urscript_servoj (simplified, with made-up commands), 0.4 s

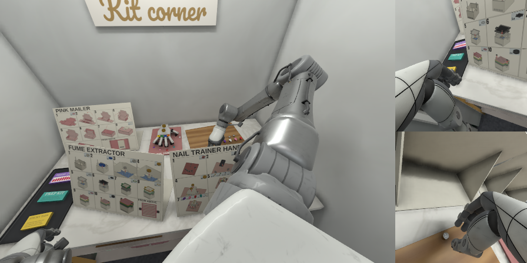R joints 16 104 -71 95 -26 54 45, 324 -536 69, 0 0 -100, 0 100 0, 23, tips 15 31 134, 25 70 135, 7 70 135, -11 44 71. L joints 13 9 -33 138 -9 -114 34, 468 134 133, 0 0 -100, -100 0 0, 104, tips 9 10 133, 25 -112 135, 6 -113 135, -11 -113 131. Torso joints 793. Base. Head -53 41. Camera 104 -70 660, 45 -60 -66, -80 -61 0
right: servoj([0.2784, 1.8130, -1.2317, 1.6640, -0.4543, 0.9400, 0.7905])
right: rq_move(198)
right: set_thumb([0.015, 0.031, 0.134])
right: set_index([0.025, 0.070, 0.135])
right: set_middle([0.007, 0.070, 0.135])
right: set_ring([-0.011, 0.044, 0.071])
left: servoj([0.2277, 0.1552, -0.5811, 2.4122, -0.1518, -1.9870, 0.5884])
left: rq_move(0)
left: set_thumb([0.009, 0.010, 0.133])
left: set_index([0.025, -0.112, 0.135])
left: set_middle([0.006, -0.113, 0.135])
left: set_ring([-0.011, -0.113, 0.131])
set_torso([0.793])
set_base([0.000, 0.000, 0.0000])
set_head([-0.9190, 0.7204])

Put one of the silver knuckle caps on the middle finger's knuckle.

right: servoj([0.2487, 1.7815, -1.2456, 1.6556, -0.4487, 0.9030, 0.7548])
right: rq_move(197)
right: set_thumb([0.015, 0.030, 0.134])
right: set_middle([0.007, 0.069, 0.135])
set_base([0.000, 0.000, 0.0001])
set_head([-0.9168, 0.7211])
